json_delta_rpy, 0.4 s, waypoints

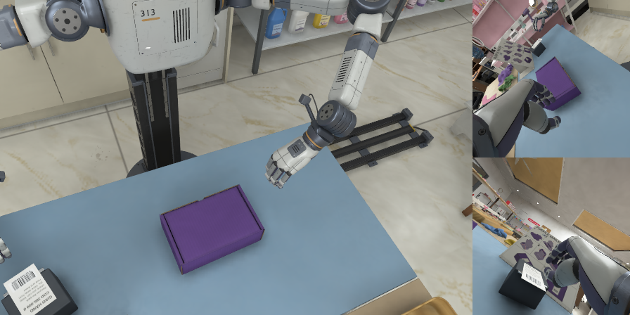R 427 -522 959, 77 26 -59, 55 20 81, 11, tips 16 38 122, 21 61 124, 4 67 125, -13 66 121, -28 68 109. L 496 178 1008, -1 0 -100, -2 100 0, 32, tips 14 -24 125, 21 -70 126, 4 -71 126, -12 -71 121, -28 -73 109. Base. Camera 916 -237 1856, -49 31 -81, 42 90 9

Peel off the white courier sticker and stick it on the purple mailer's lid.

{"right": {"position": {"x": 6.4, "y": -1.9, "z": -59.1}, "rotation": {"roll": 2.2, "pitch": -5.2, "yaw": -0.5}, "grip": 0.24, "thumb": {"thumb_x": -1.3, "thumb_y": -10.5, "thumb_z": 2.1}, "index": {"index_x": 0.0, "index_y": 5.4, "index_z": 1.2}, "middle": {"middle_x": 0.0, "middle_y": -0.4, "middle_z": 0.1}, "little": {"little_x": -0.1, "little_y": 0.3, "little_z": 0.0}}, "left": {"position": {"x": -0.3, "y": -0.1, "z": 0.0}, "thumb": {"thumb_x": 0.1, "thumb_y": 0.1, "thumb_z": 0.0}, "little": {"little_x": -0.1, "little_y": -0.1, "little_z": 0.0}}}
